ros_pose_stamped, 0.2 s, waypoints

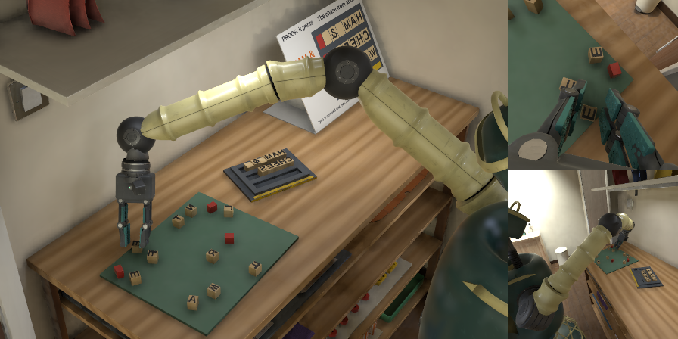R 831 174 56, -23 45 -86, 89 46 0, 30. Base. Camera -11 1078 1150, 41 -69 -60, -86 -51 0
pose: {position: {x: 0.8313, y: 0.1736, z: 0.0559}, orientation: {x: -0.500, y: -0.826, z: -0.136, w: 0.222}}
gripper: {position: 0.0300}
base: {forward: 0.0000, left: 0.0000, turn_left: 0.000}

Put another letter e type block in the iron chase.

pose: {position: {x: 0.8313, y: 0.1738, z: 0.0540}, orientation: {x: -0.500, y: -0.826, z: -0.136, w: 0.222}}
base: {forward: -0.0001, left: 0.0000, turn_left: 0.000}
